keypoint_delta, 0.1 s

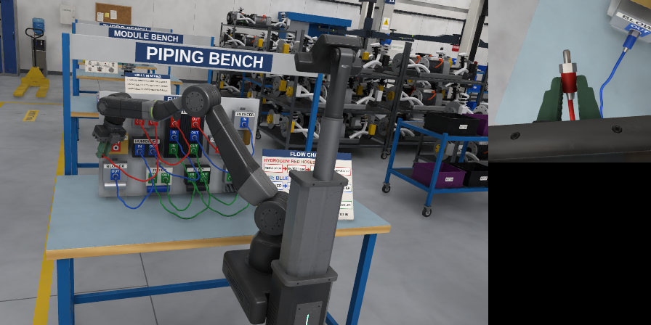R -493 509 1565, -32 94 13, 64 11 76, 15. Base. Camera 753, 3 30 95, 99 -11 0

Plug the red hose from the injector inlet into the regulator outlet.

R509489522507499526492496498 B500500500
